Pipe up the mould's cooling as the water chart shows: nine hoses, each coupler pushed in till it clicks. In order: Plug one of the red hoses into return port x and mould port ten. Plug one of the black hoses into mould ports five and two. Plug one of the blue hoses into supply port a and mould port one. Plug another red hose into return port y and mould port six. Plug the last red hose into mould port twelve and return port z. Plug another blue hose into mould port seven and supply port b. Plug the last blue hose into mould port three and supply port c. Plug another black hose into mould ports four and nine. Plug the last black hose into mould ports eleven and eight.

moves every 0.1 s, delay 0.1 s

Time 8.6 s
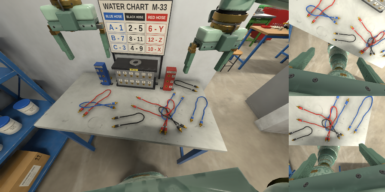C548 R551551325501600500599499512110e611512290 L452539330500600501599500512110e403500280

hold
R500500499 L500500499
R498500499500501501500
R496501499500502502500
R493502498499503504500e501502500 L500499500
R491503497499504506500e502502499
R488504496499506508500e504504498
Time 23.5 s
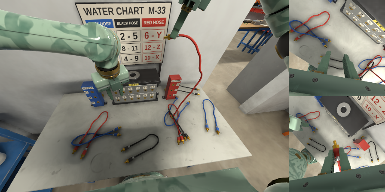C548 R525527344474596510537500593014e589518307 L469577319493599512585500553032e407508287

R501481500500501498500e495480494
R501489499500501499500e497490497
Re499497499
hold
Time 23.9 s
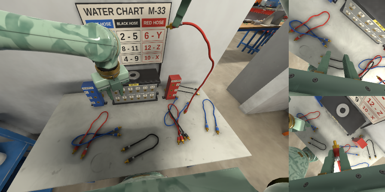C548 R525520344476596510538500592014e586510305 L469577319493599512585500553032e407509287

hold
hold
hold
hold
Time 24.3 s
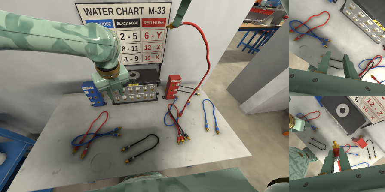C548 R525521344476596510538500592014e587510305 L469577319493599512585500553032e407509287

hold
hold
hold
hold
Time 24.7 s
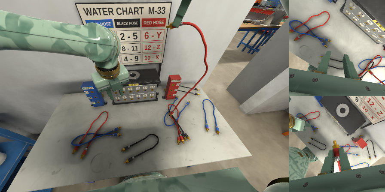C548 R525521344476596510538500592014e587510305 L469577319493599512585500553032e407509287

hold
hold
hold
hold
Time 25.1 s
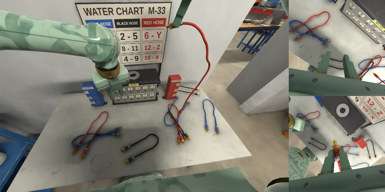C548 R525521344476596510538500592014e587510305 L469577319493599512585500553032e407509287

hold
hold
hold
hold
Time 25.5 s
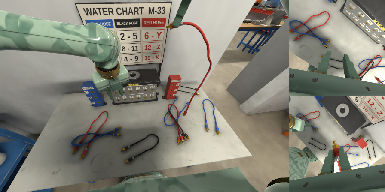C548 R525521344476596510538500592014e587510305 L469577319493599512585500553032e407509287

hold
hold
hold
hold
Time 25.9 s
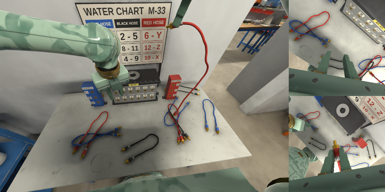C548 R525521344476596510538500592014e587510305 L469577319493599512585500553032e407509287

hold
hold
hold
hold
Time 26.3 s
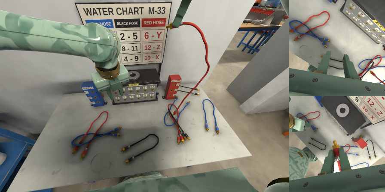C548 R525521344476596510538500592014e587510305 L469577319493599512585500553032e407509287

hold
hold
hold
hold
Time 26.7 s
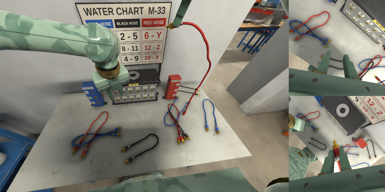C548 R525521344476596510538500593014e587510305 L469577319493599512585500553032e407509287

hold
hold
hold
hold
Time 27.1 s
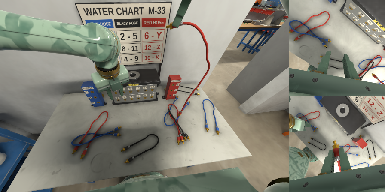C548 R525521344476596510538500592014e587510305 L469577319493599512585500553032e407509287

hold
hold
hold
hold
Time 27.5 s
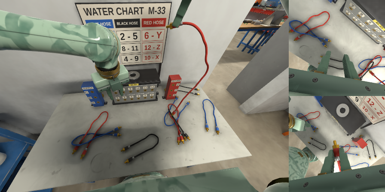C548 R525521344476596510538500592014e587510305 L469577319493599512585500553032e407509287

hold
hold
hold
hold
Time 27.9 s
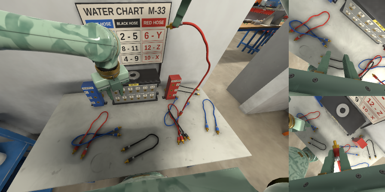C548 R525521344476596510538500592014e587510305 L469577319493599512585500553032e407509287

hold
hold
hold
hold
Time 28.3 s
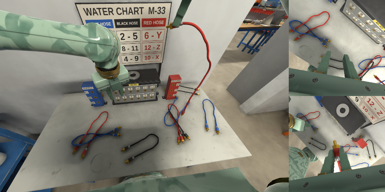C548 R525521344476596510538500592014e587510305 L469577319493599512585500553032e407509287

hold
hold
hold
hold
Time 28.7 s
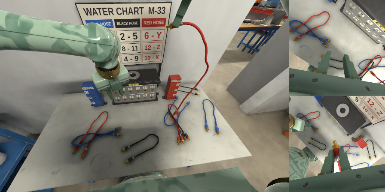C548 R525521344476596510538500592014e587510305 L469577319493599512585500553032e407509287

hold
hold
hold
hold
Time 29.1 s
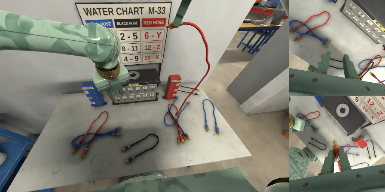C548 R525521344476596510538500592014e587510305 L469577319493599512585500553032e407509287

hold
hold
hold
hold
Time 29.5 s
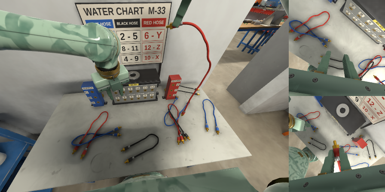C548 R525521344476596510538500592014e587510305 L469577319493599512585500553032e407509287

hold
hold
hold
hold
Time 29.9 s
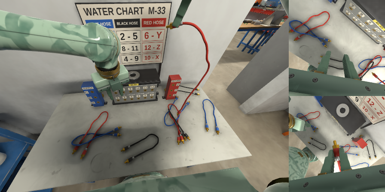C548 R525521344476596510538500592014e587510305 L469577319493599512585500553032e407509287

hold
hold
hold
hold
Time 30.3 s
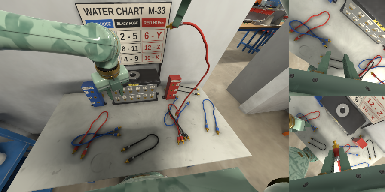C548 R525521344476596510538500592014e587510305 L469577319493599512585500553032e407509287

hold
hold
hold
hold
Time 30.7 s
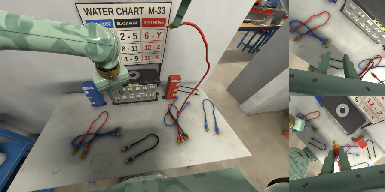C548 R525521344476596510538500592014e587510305 L469577319493599512585500553032e407509287

hold
hold
R497500508500507500500 L504497500499498498500
R495500516499514499500 L508496500496496496500
R494500518499518499500 L513506500493492494500e503512507
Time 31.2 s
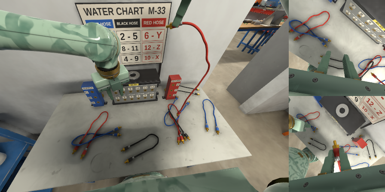C548 R525521345476596511541500591014e586510305 L469577320494599511584499554032e407509287

R495499517500519500500 L518519501490489491500e506522512
R497500515501522500500 L522529501489488488500
R498500513500526500500 L524532502489487487500
R500499508500530500500 L524533502489487486500
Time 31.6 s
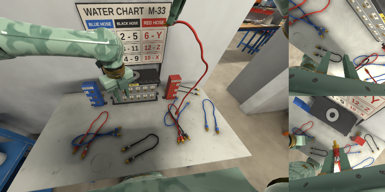C548 R523521353480597517565500576014e581507306 L476584320505600498576497565032e409516291

R502499503500532499500 L524533502490487486500
R504499497500528499500 L525533502491487485500
R505502493500522500500 L526532503492487484500
R505522490500519500500 L525532503493487484500
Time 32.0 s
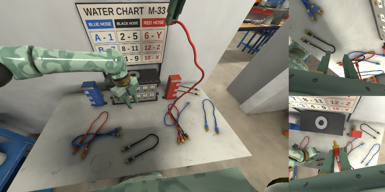C548 R523521355490597524591499542014e580502303 L487598321526595486562495579032e411531295

R505544488499517500500e520517502 L525533504494488484500
R504556489499514500500e521526505 L527534503495489485500
R503555491499510500500 L527533501496490487500
R502542494499506500500 L525529498498493490500
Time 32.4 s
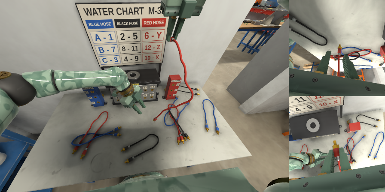C548 R525536351496596526598500518014e587507303 L497612323549586483546491589032e411547295

R501528496 L522525496499495493500
R500523498 L517519495
R500523499 L512513496
R500515500 L506507498
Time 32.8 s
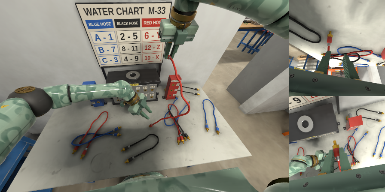C548 R526551349497597526599500513014e591514305 L506623322558580485538490592032e415558294

R500505499
hold
hold
hold
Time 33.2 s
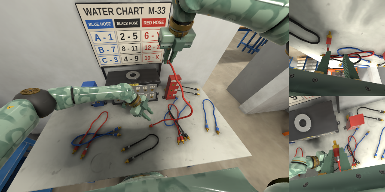C548 R526555349497597526599500513014e592517305 L508624321559580485538489592032e416560295

hold
hold
hold
hold
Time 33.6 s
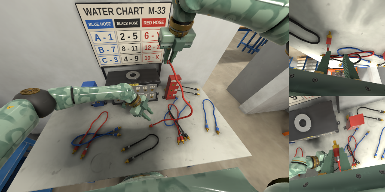C548 R526555349497597525599500513014e592517305 L508624321559580485538489592032e416560294

L496501497500499502500
L491502494500498506500
L488504491500498509500
L489505489500498510500
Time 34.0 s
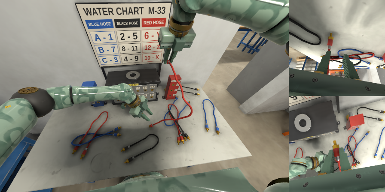C548 R526555349497597525599500513014e592517305 L506625320556582486537491593032e415558295

L492505490500498508500
L494503493500499506500
L497501496
hold
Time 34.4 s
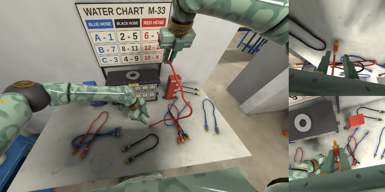C548 R526555349497597526599500513014e592517305 L502627317546588488535495594032e416553296

L500500499500500501500
hold
hold
L502507500499500501500
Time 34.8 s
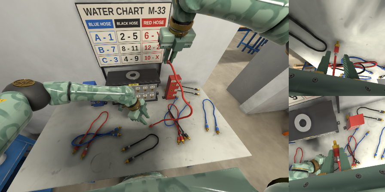C548 R526555349497597526599500513014e592517305 L502627316545588487535495594032e416552296

L505514499499500503500
L510521497499500505500
L514523495499500505500
L514518494
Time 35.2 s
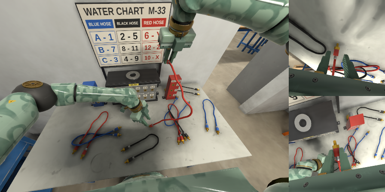C548 R526555349497597526599500513014e592517305 L504632316541590486535498594032e421555297

L513511494
L509506496
L505503498
L502501499
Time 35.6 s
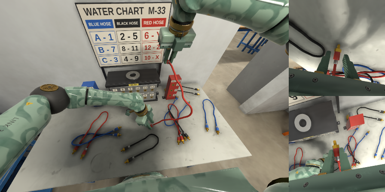C548 R526555349497597526599500513014e592517305 L509638314539591485535500594032e427558298

hold
hold
L500499499500499500468
hold
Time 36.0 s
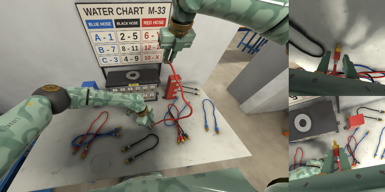C548 R526555349497597526599500513014e592517305 L510639314539591486535500594032e428559298

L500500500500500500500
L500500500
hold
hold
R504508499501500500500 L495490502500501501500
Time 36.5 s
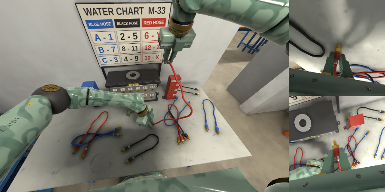C548 R526555349497597526599500513014e592517305 L510639314539591486535500594014e428559298

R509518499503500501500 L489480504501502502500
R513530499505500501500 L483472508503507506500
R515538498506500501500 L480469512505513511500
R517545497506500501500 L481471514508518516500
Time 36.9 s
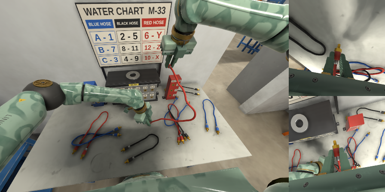C548 R529562349496596529599500513014e597522304 L506632316535593486539499592015e425553298

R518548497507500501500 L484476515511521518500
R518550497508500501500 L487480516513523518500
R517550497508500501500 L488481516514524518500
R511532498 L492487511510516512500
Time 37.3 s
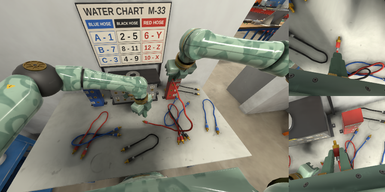C548 R536583348495592539599500514014e606535300 L499621322510599494563499577000e431540300

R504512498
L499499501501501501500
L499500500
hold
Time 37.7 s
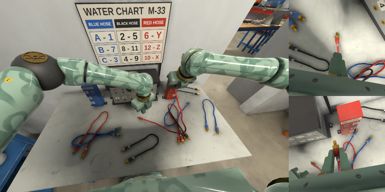C548 R539591347494590542599500514014e609540298 L497618325499600502574500568000e435535301

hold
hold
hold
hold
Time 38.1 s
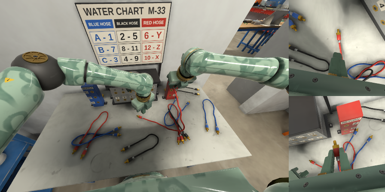C548 R539591347494590542599500514014e609540298 L497618325499600502574500568000e435535301

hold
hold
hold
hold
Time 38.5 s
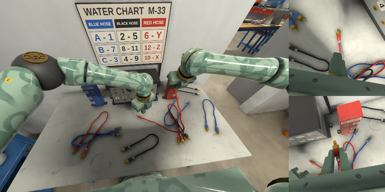C548 R539591347494590542599500514014e609540298 L497618325499600502574500568000e435535301

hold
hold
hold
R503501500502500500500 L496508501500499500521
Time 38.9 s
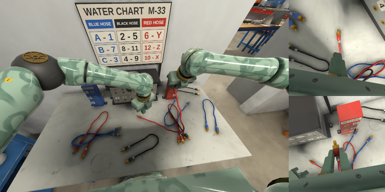C548 R539591347494590542599500514014e609540298 L497618325499600502574500568000e435535301

R508505501503500500500 L492517504502497502532
R513525500505500501500 L490523507509496509500
R516546498507501501500 L491525509517496517500
R519562495508501501500 L494520508521497522500
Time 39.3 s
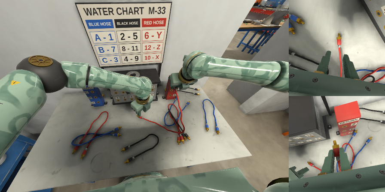C548 R542595348494589546599500514014e612543295 L494624327493600507571500570032e438538301

R520566496508500501500 L497513507522498522500e545507495
R515562500507500501500 L499512505516499515500e528521496
R508556504505500501500 L500516502509500508500e513527497
R502543507 L499512501e504519499
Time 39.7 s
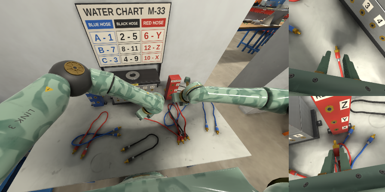C548 R548621348493583555599500513014e616557289 L492631330466589532569500573032e453541300

R500529507 L500504500
R500515504 L500500499501500500500
hold
hold
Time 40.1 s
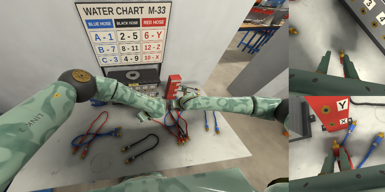C548 R549634350492582557599500513014e614563289 L492634330464587534569500573032e454546299

hold
hold
L500499500
hold
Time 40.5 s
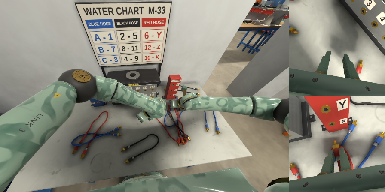C548 R549634350492582557599500513014e614563289 L492634330464587535569500573032e454546299

hold
hold
hold
hold
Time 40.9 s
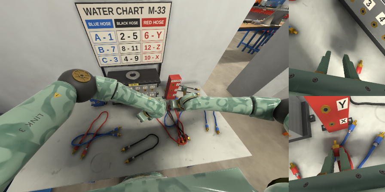C548 R549634350492582557599500513014e614563289 L492634330464587535569500572032e454546299

hold
L508500503501505501500e502508499
L517500506502511502500e503515497
L526499510502517502500e505522496
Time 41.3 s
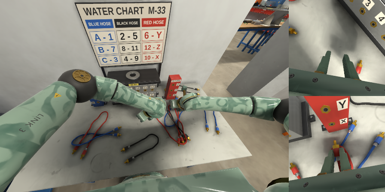C548 R549634350492582557599500513014e614563289 L493634331464586536571500571032e454547299

L530499512503520502500e505524494
L530499512504520502500e506524494
L528499511504518501500e506519494
L521499508503514501500e504514495
